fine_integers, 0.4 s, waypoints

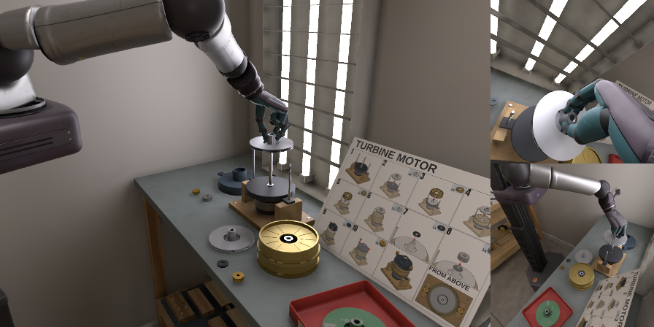R 647 -165 256, 1 0 -100, 84 -55 1, 13, tips 16 31 125, 24 58 125, 6 61 126, -10 42 56, -22 41 51. Base. Camera -192 -754 572, 72 59 -37, 63 -78 -1
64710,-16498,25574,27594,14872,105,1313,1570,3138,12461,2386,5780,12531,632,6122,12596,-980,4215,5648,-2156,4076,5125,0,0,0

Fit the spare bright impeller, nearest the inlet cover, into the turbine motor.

64727,-16450,19244,27947,15049,-615,70,1549,4522,12071,2276,5306,12361,572,5261,12260,-996,4166,5657,-2068,4003,5213,-14,9,2
